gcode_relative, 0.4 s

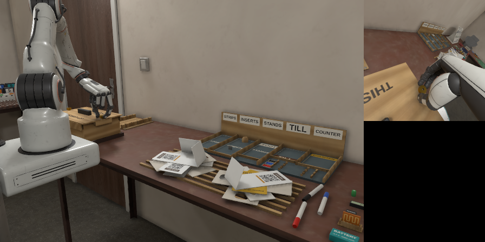R 494 337 148, 0 -1 -100, 46 -89 1, 20, tips 17 43 176, 35 82 178, 9 86 178, -15 61 80, -31 59 73. Base. Camera -315 -903 470, 73 63 -25, 65 -76 -2

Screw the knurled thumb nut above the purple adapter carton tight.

G91 G1 X-0.4 Y-0.2 Z14.4 A0.0 B0.0 C0.0 S44.1
M100 (thumb) 2.2 -11.0 0.6
M100 (index) -0.3 16.0 -0.3
M100 (middle) 0.0 13.6 -0.2
M100 (ring) 0.0 -3.1 6.5
M100 (little) -0.4 -1.4 4.1
